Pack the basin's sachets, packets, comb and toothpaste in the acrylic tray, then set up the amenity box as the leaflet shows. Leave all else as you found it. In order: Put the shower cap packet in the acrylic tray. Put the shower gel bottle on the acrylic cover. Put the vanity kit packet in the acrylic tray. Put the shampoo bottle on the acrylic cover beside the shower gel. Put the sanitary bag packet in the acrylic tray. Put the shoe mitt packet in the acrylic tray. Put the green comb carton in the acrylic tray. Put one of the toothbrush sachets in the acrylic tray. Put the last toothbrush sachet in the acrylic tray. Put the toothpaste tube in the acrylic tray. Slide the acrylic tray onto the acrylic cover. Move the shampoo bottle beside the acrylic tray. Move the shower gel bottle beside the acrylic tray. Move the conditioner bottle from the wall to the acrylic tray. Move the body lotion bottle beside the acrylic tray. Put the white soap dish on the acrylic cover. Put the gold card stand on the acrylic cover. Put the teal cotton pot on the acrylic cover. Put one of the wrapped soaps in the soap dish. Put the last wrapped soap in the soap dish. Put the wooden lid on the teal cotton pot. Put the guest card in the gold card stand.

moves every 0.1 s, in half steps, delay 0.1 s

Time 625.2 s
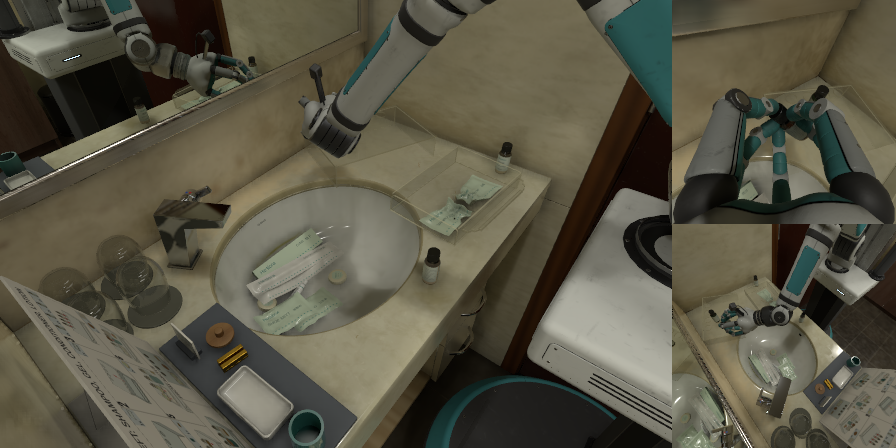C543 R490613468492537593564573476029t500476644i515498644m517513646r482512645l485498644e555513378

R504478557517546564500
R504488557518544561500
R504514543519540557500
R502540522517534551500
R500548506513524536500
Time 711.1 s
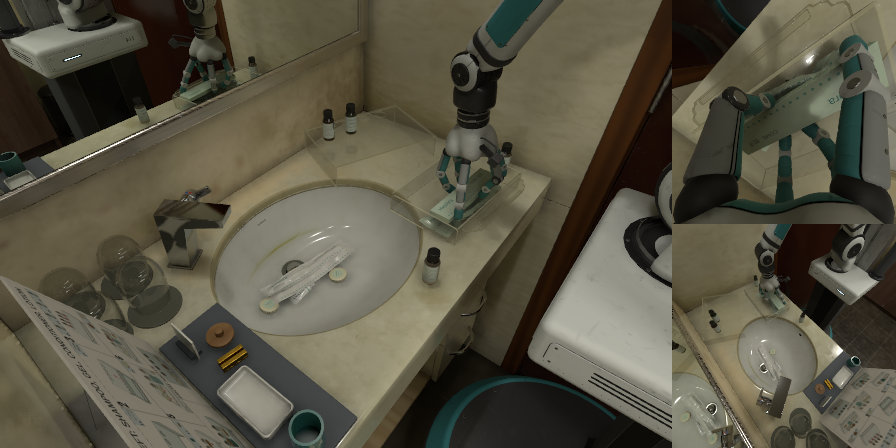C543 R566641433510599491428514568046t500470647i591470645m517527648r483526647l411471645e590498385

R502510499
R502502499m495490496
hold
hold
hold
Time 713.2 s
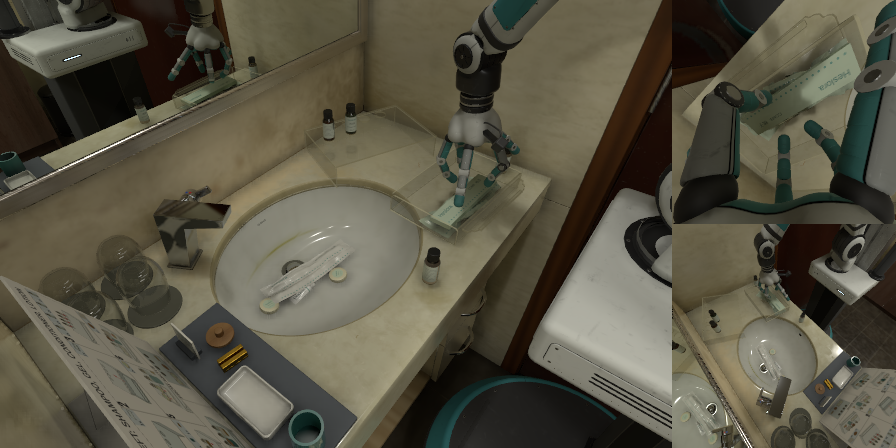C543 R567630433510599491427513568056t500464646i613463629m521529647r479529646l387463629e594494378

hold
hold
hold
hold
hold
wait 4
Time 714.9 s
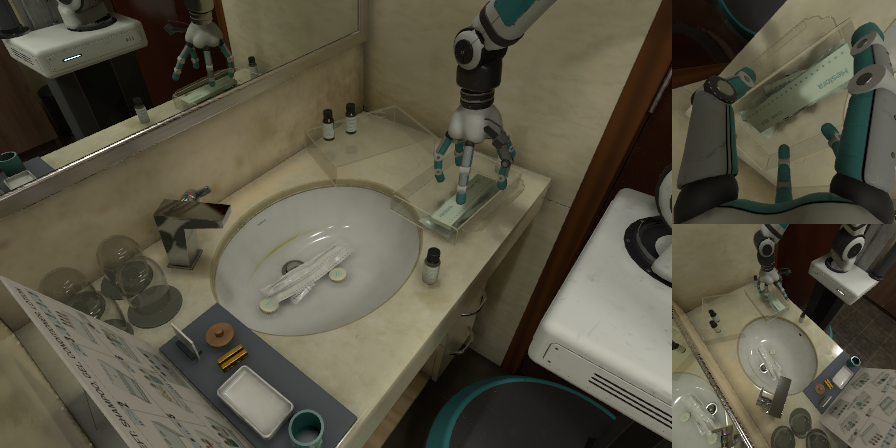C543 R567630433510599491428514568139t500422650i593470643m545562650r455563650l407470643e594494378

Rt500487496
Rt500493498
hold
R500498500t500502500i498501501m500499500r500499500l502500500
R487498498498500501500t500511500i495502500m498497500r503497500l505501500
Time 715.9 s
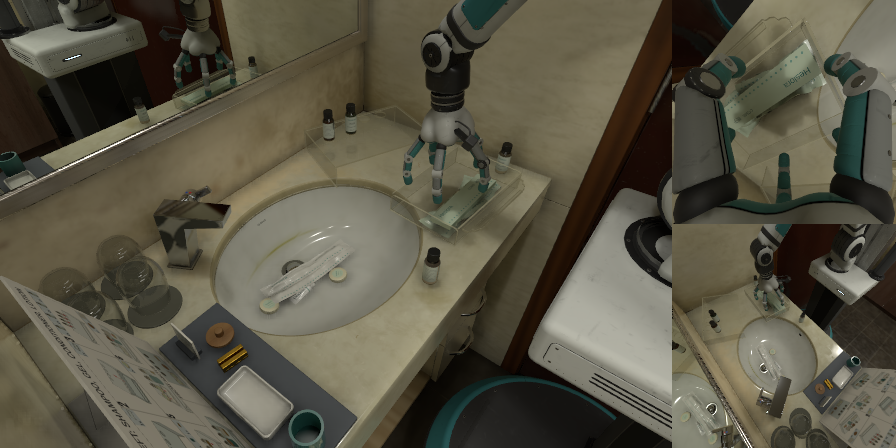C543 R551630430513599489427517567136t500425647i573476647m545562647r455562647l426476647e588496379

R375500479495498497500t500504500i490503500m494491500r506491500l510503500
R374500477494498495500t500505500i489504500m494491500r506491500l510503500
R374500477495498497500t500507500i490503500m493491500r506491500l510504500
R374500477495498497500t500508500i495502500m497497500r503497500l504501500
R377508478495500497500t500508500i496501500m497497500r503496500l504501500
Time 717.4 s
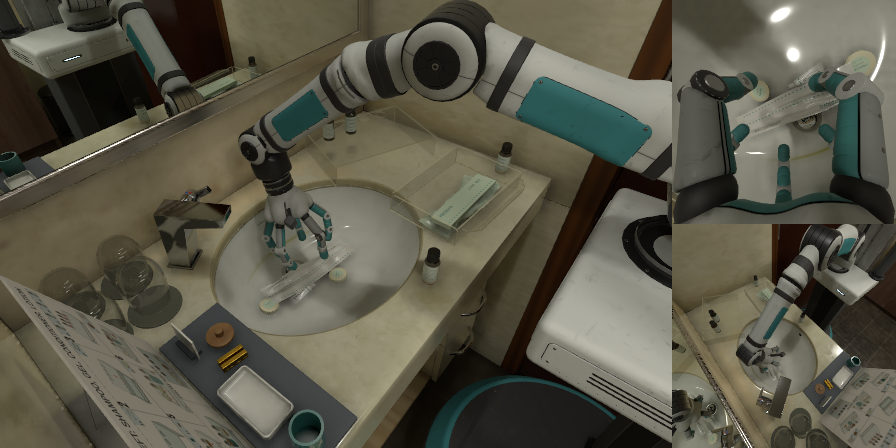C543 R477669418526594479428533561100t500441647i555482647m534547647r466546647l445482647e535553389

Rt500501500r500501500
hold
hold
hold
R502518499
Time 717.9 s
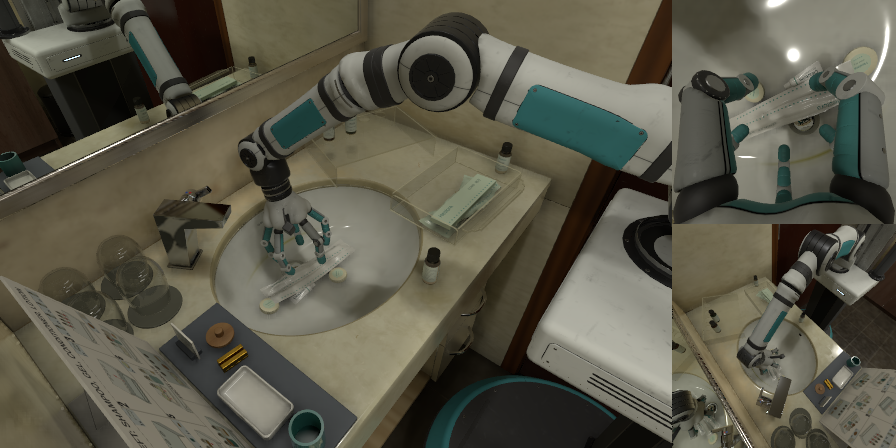C543 R476670418525595479428533561100t500442647i555482647m534547647r466547647l445482647e535554389

R502538499
R502550499
R500550500
R502542499
R502528499
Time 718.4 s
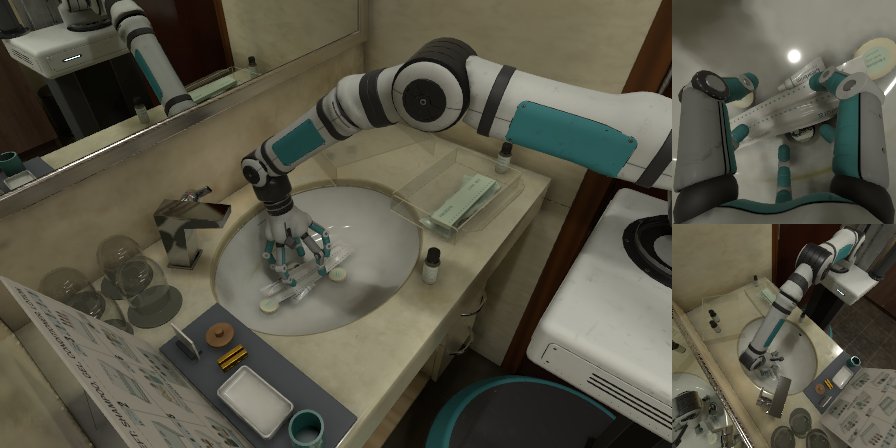C543 R476681418525594479428533561100t500442647i555482647m534547647r466547647l445482647e534562390

R502512501
hold
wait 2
Rt500501500i499500500m499499500r500499500l501500500
Rt500504500i496502500m497497500r503496500l504501500
R504502499t500505500i495502500m497496500l505501500
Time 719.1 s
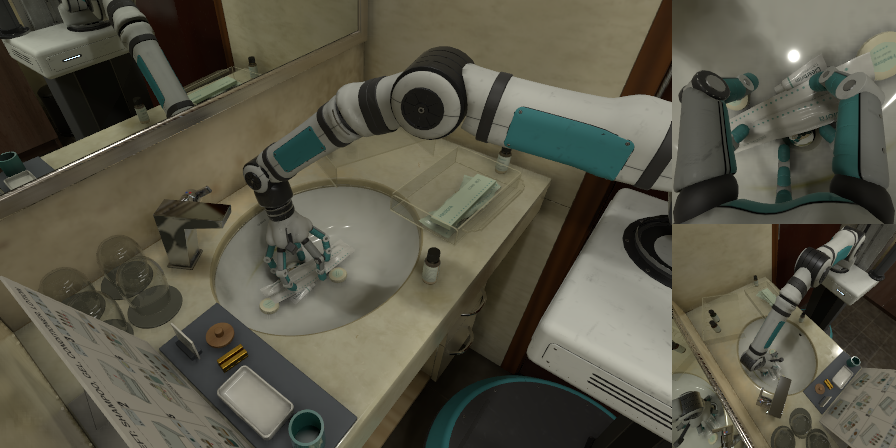C543 R476684418525595479428532561097t500443647i554482647m534546646r467545647l446483647e533565390

Rt500505500i495502500m499500500r503496500l505501500
Rt500505500i495501500r503496500l505502500
Rt500505500i495501500r501500500l505502500
Rt500505500i495501500r500500499l505502500
Rt500505500i495502500r500500499l505502500
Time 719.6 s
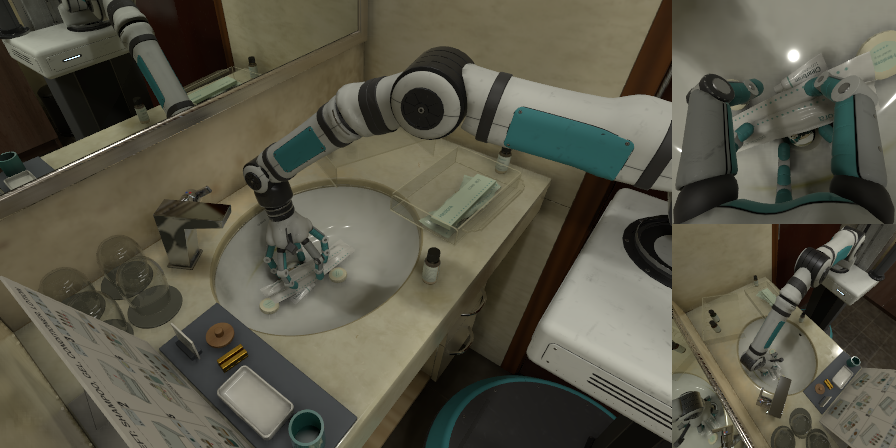C543 R476684418524595480428532561091t500450647i547484647m534545646r469544647l453485647e533565390

Rt500505500i495502500r500499500l505502500
Rt500506500i495502500r500500501l505502500
Rt500506500i495502500l505502500
Rt500506500i495502500l506502500
Rt500506500i495502500l505501500
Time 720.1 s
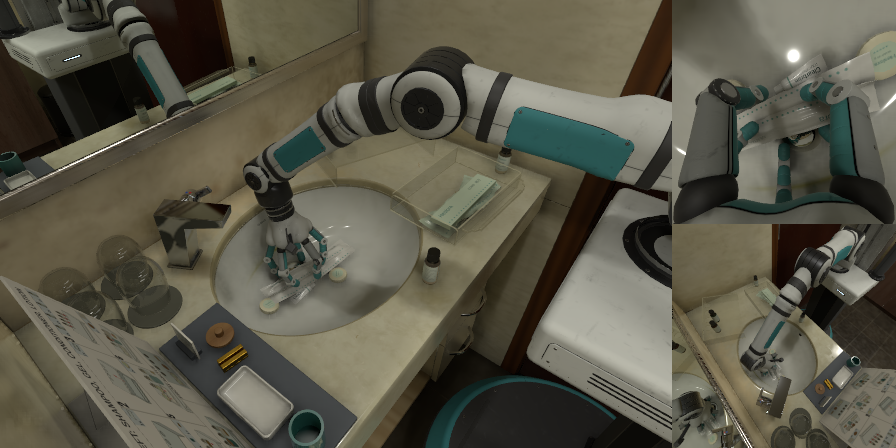C543 R476684418524595479428532561085t500459647i540487647m534545646r468544647l460487647e533565390

Rt500506500i495502500l506501500
Rt500506500i495501500l505502500
Rt500506500i495501500l505502500
Rt500506500i495501500l505502500
Rt500506500i495502500l506502500
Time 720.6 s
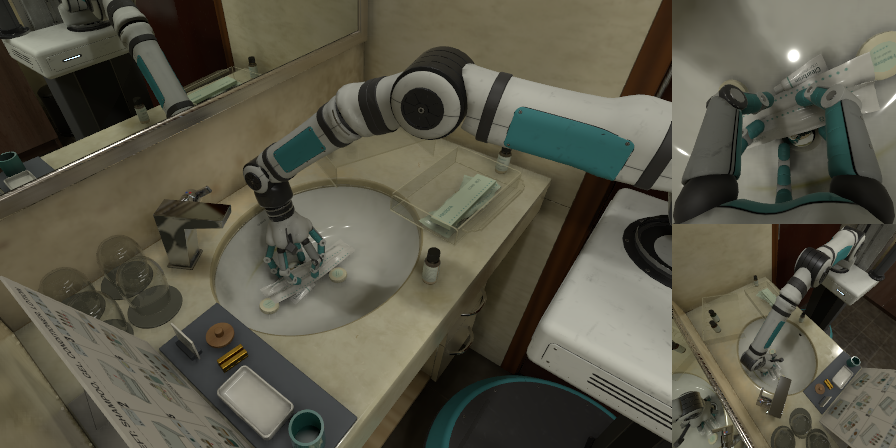C543 R476684418524595480428532561078t500469647i532489647m534545646r468544647l468490647e533565390

Rt500506500i495502500l506502500
Rt500506500i495502500l506502500
Rt500506500i495502500l506502500
Rt500506500i495502500l506502500
Rt500506500i495502500l506502500
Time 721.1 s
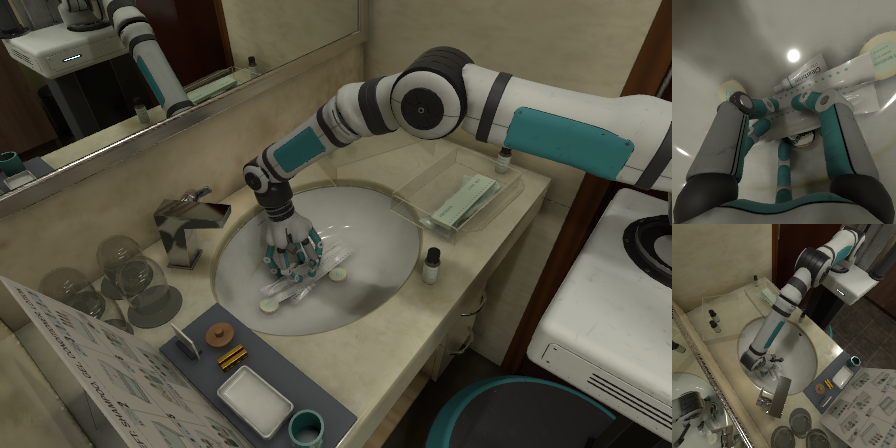C543 R476684418524595480428532561072t500478647i525492647m534545646r468544647l477493647e533565390

Rt500506500i495502500l506502500
Rt500506500i495501500l506502500
Rt500506500i494501500l506502500
Rt500506499i494502499l506502499
Ri494502499l507502499
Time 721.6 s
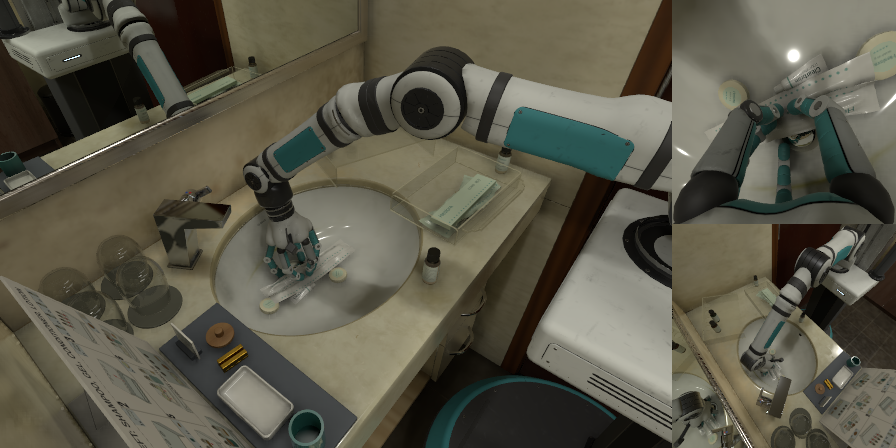C543 R476684418524595480428532561067t500486647i519494647m534545646r468544647l484495647e533565390

Ri495502500
Rt500501500i496501500
Ri495502500
Rt500501499i497501498m498498500r502497499l504501498
Rt500503498i496501497m496496500r503495499l506501497
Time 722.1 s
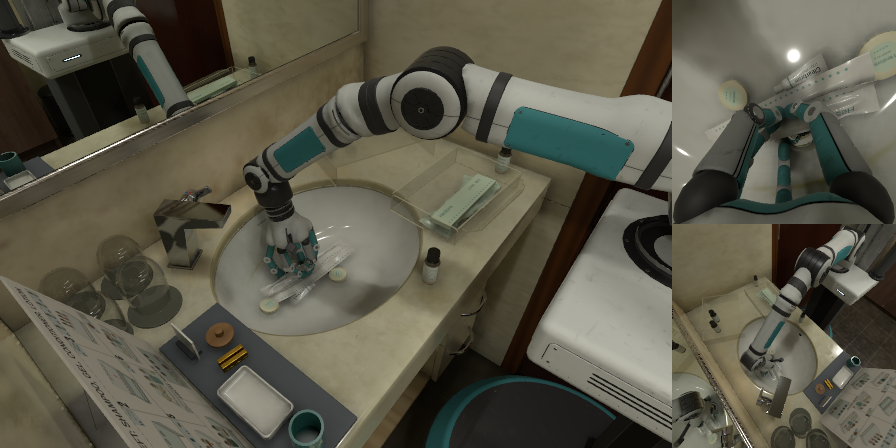C543 R476684418524595480428532561065t500489647i513496647m534545646r468544647l488497647e533565390

Rl506501497
Rt500502499m496496500
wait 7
Rl504500498
hold
hold
Rl504500498
hold
hold
hold
hold
Rt500500499
hold
R508500498
R508502498t500501500l503500498
hold
R507502496
R509504495
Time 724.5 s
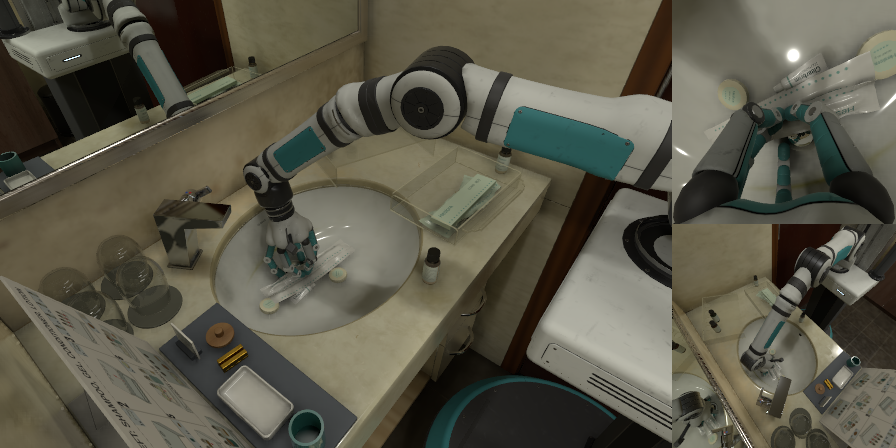C543 R476684418524595480427532561063t500491645i512497645m534544646r469543646l490498646e533565390

hold
hold
R509506495
hold
R511506495
hold
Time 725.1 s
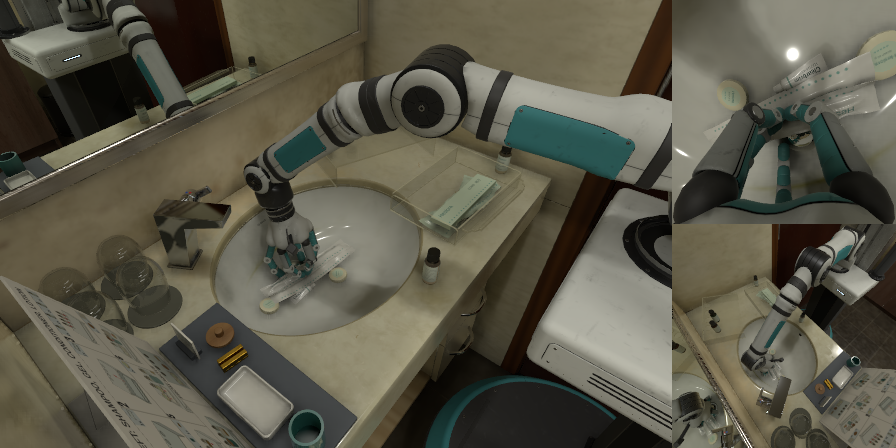C543 R476684418524595480427531561063t500491645i512497645m534544646r468543646l490498646e533564390

R511508495497500497500m496496500r504495500l505500498
Rt500503498i495501497m494494499r505493499l507501496
Rl508501496
R510508493
R510508493m497499500
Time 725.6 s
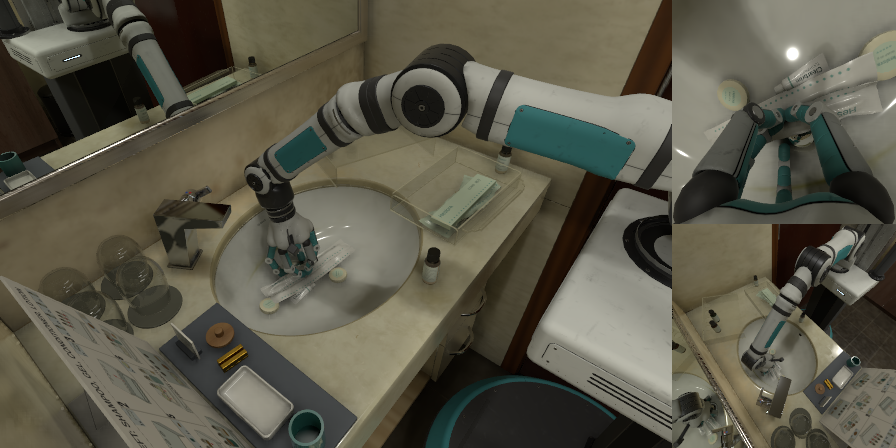C543 R476684418524595481427531561058t500492644i511498645m531539646r469544646l491500645e533564390

R510510493l506499497
hold
R512510492
Ri495500498m497499500r505492500l507499497
R512510492t500503499i494500497m496498500r506491500l508500496
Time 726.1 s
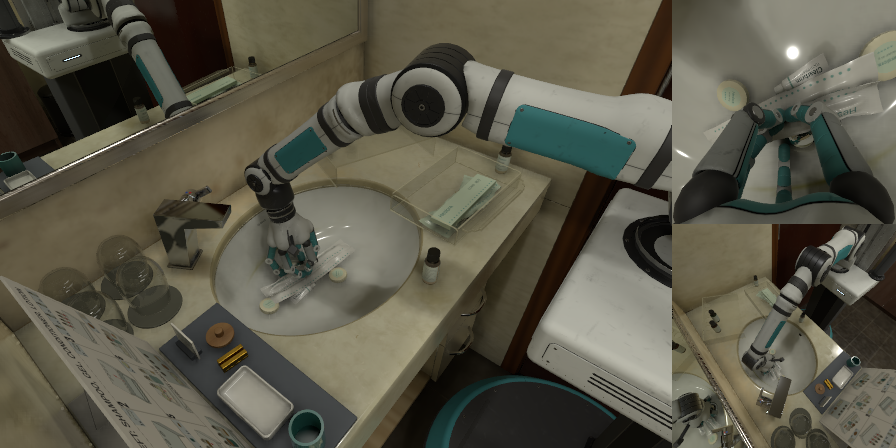C543 R476685418524595481427530561058t500492644i511498645m531539646r469544645l491500645e533564390

R512512490t500504498i493500496m495497499r507490499l509500495
Rt500505498i492501496m494496499r508488499l510500494
R514512490t500505497i491501495m494495499l511500494
Rt500505498
R516514489
Rr509488499
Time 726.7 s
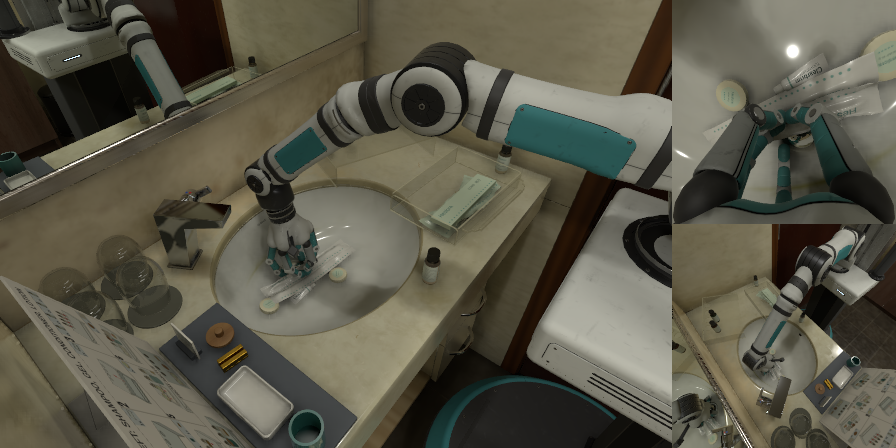C543 R476685418523596482427529561056t500494644i510500644m530537646r468544645l492502644e533563390

R516514489i491499496l511499495
Rt500504498
R516516489
Rt500505497r509487499l511499494
Ri490499495m494496498
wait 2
Rt500505498m494496499
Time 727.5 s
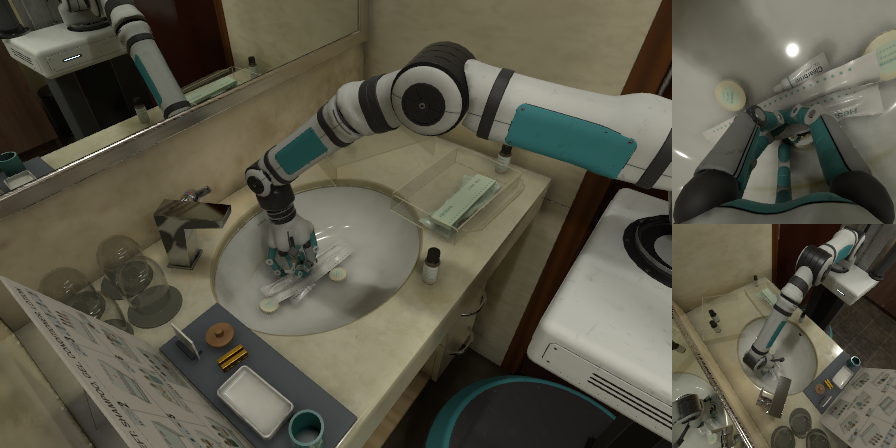C543 R476685418523596483427529561054t500495644i509501644m530536646r469543644l492503645e533563390

hold
Rl512498494
Rt500505497i490499495
Rl512498494
Rm493496499
hold
R517514487
R517502487
R517488489
R516476489m494494498r510485499
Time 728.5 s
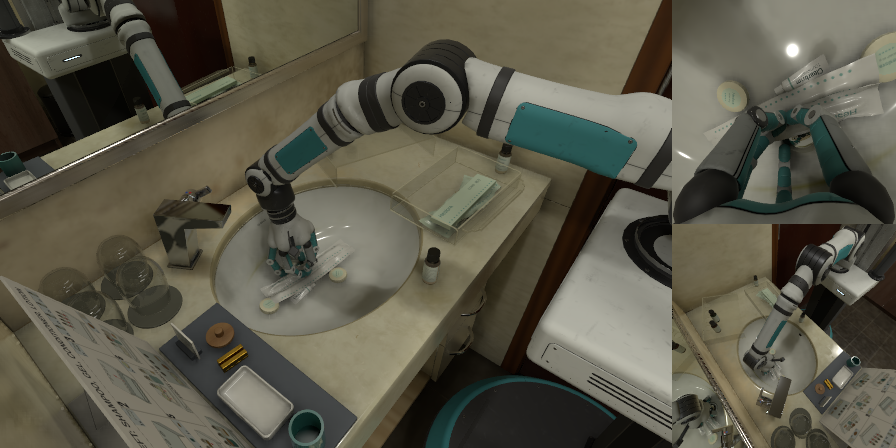C543 R477685417523596482427529561057t500495644i509501644m529539647r469546646l492503645e533562389

R512464492
R507456496m492489496
R502464501t500506497i489499495m496495498r503494499l513498494
R502484501t500495502i502495502m501502501r498503502l498494501
Ri500495502m500500502r499501502
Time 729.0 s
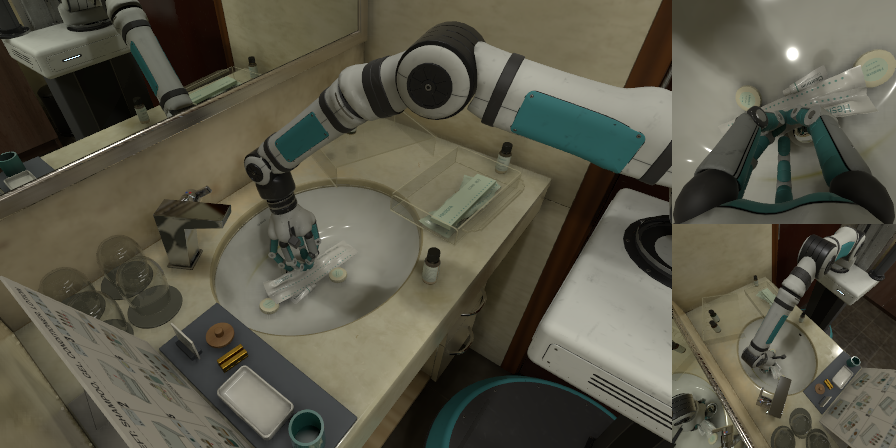C543 R478677416525595479427532561038t500495645i509501645m523532644r478530644l492503645e534557389

R502498499m500499502r501499502
Rl501497500
Rm498497500r502496500
Rm497496500r503496500
Rr503496500
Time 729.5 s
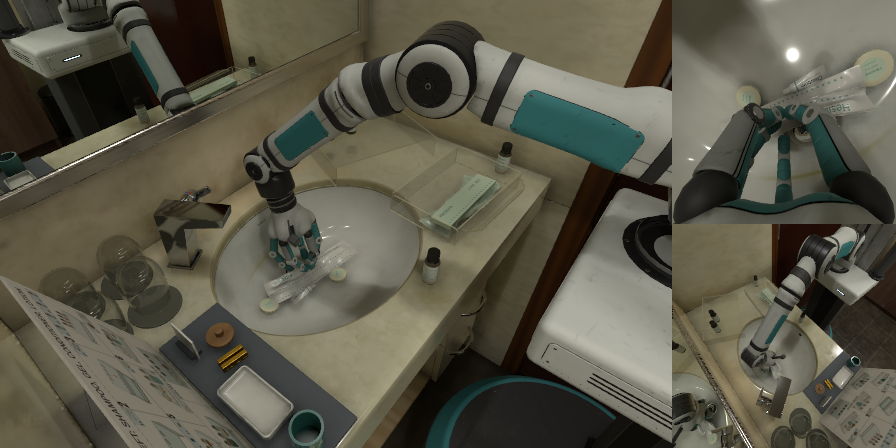C543 R478677416525595479428533561041t500489647i511497647m523531646r479529646l489498647e534557389

Rm497497500r503496500
Rm497497500r503496500
Rm497496500r503496500
Rr503496500
Rm497496500r503496500
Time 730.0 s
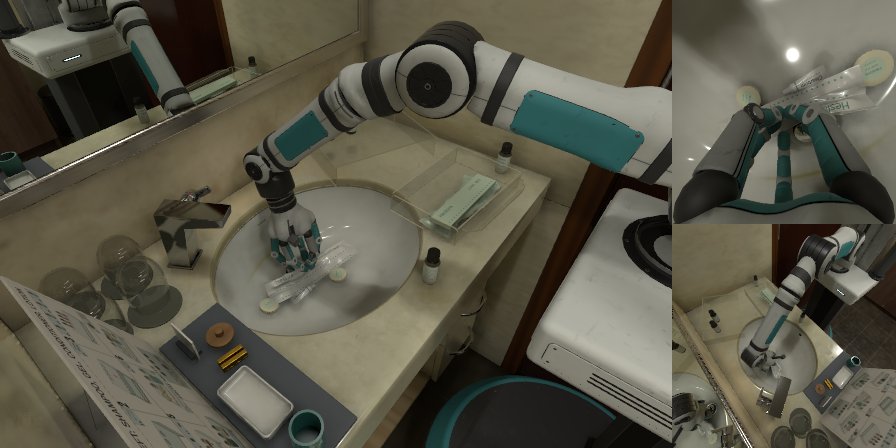C543 R478677416525595479428533561031t500489647i511497647m518526646r483523647l489498647e534557389

Rm497496500r503496500
Rm497496500r503496500
Rm497496500r503496500
Rm497496500r503496500
Rm497496500r503496500
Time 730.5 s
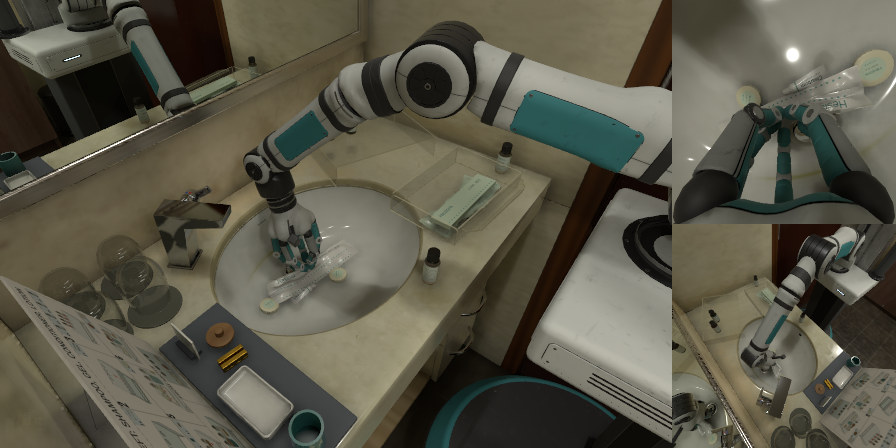C543 R478677416525595479428533561022t500489647i511497647m515520647r487517647l489498647e534557389

Rm497496500r503496500
Rm497495500r503496500
Rm497495500r503495500
Rm497495500r503495500
Rm496495500r503495500
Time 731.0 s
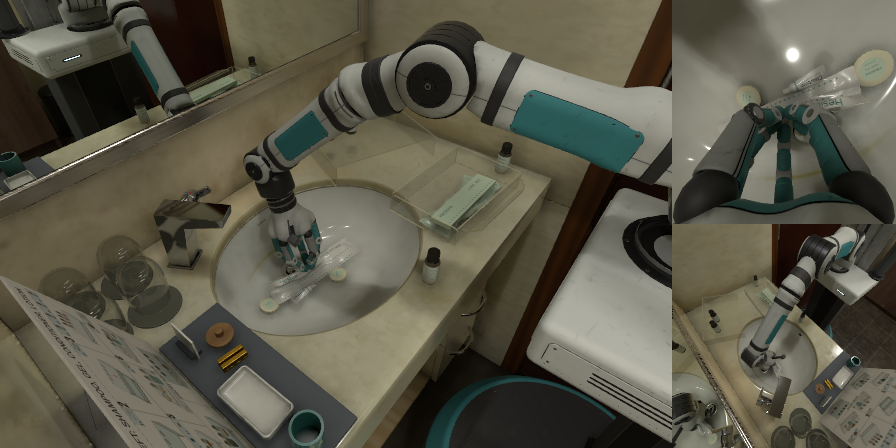C543 R478677416525595479428533561013t500489647i511497647m511514647r491512647l489497647e534557389

Rt500501500m496495499
Ri498500499r502498499
Rm497496499
hold
Rr501498499
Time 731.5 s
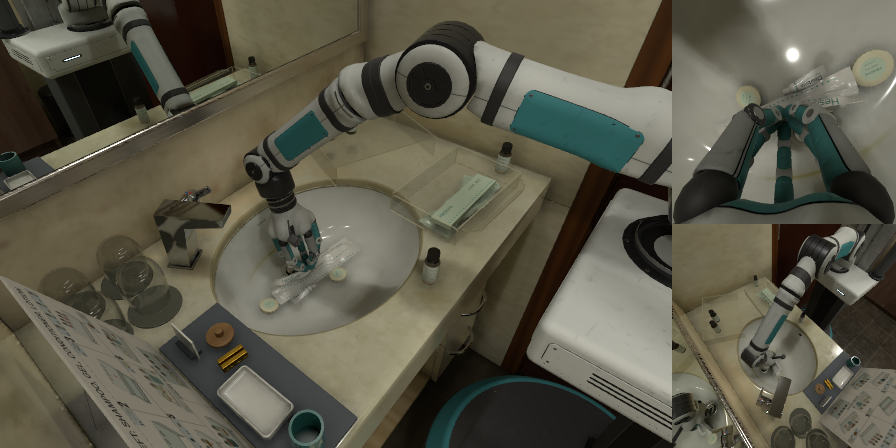C543 R478677416525595479428533561008t500489647i511496647m507510647r493510648l489497647e534557389

hold
R502496501501502502500t500499499i501500499m500500499r499500499l499499499
R505494503506504507500t500495499i504499499m502503499r497503499l496498499
R508492506511506509500t500492499i507498499m504506499r496506499l493497499
R511488507515510514500t500490500i509497500m506508500r494508500l490497500
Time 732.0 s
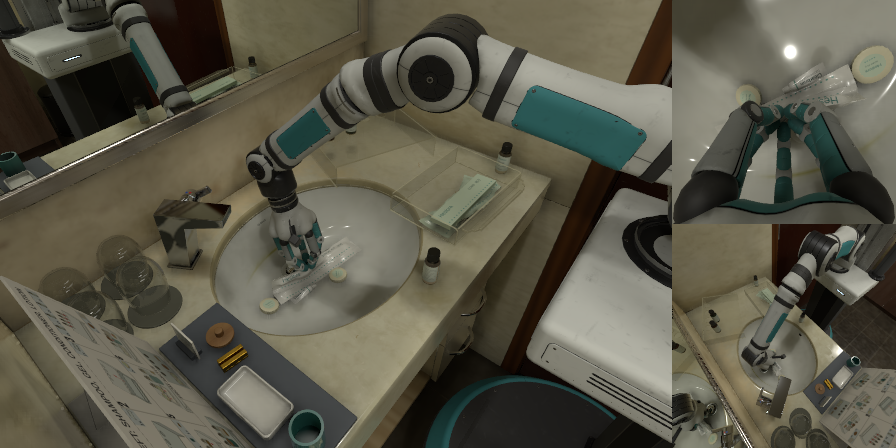C543 R478676417521596482428527564014t500485646i514495646m509512646r491512646l486495646e535552389

R509488508515512516500t500489500i511496500m507510500r493510500l489497500
R508488506512510513500t500489500i511496500m507510500r493510500l488496500
R506492505509506508500t500488500i512496500m507510500r493510500l488496500
Rt500489500i512496500m507510500r493510500l488496500
R502496501502500501500t500489500i512496500m507510500r493510500l488496500
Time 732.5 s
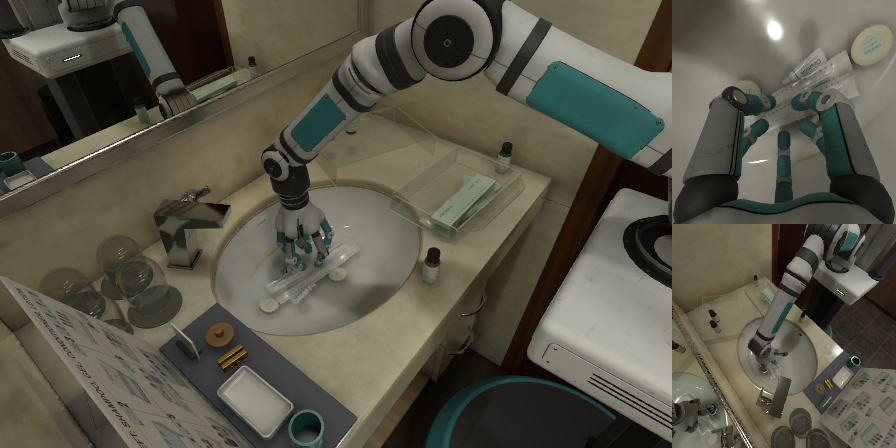C543 R479674418511599491431514571048t500467646i530490646m519526646r481526646l469490646e538543388

Rt500489500i512496500m507510500r493510500l489496500
Rt500489500i511496500m507510500r493510500l489496500
Rt500489500i511497500m507510500r493510500l489497500
hold
Rm503504500r497504500
